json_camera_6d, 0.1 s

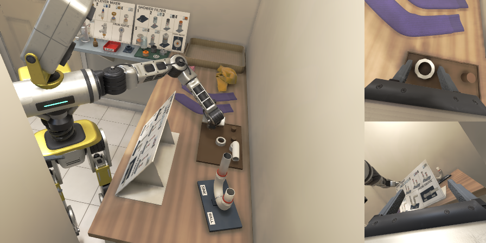R -446 189 909, 99 -14 -9, 10 92 -39, 110. L 160 10 1354, 3 17 99, 98 19 -6, 65. Base. Camera 923, 10 -74 -67
{"right": {"position": [-0.446, 0.189, 0.909], "rotation": [-0.137, -0.373, -0.918, 0.096, 0.917, -0.387], "gripper": 0.110}, "left": {"position": [0.160, 0.010, 1.354], "rotation": [0.197, -0.968, 0.156, 0.980, 0.189, -0.065], "gripper": 0.065}, "base": [0.000, 0.000, 0.000]}

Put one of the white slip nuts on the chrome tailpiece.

{"right": {"position": [-0.446, 0.189, 0.909], "rotation": [-0.137, -0.373, -0.918, 0.097, 0.917, -0.387], "gripper": 0.110}, "left": {"position": [0.160, 0.013, 1.360], "rotation": [0.198, -0.967, 0.159, 0.980, 0.189, -0.066], "gripper": 0.065}, "base": [0.000, 0.000, 0.000]}
